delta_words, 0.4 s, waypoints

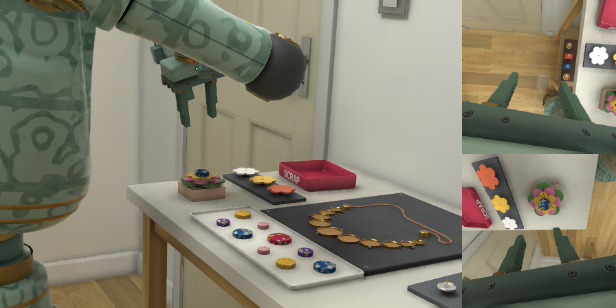R -52 229 1299, 10 94 33, -84 26 -48, 46. L -95 220 1545, 26 95 17, 32 7 -94, 66. Base. Camera 386, 1 23 97, 100 -4 0

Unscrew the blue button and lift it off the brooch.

R right 1 down 58 near 1 tipnear 3 cw 6 tipleft 2 L left 1 down 52 near 1 tipaway 0 B500500500
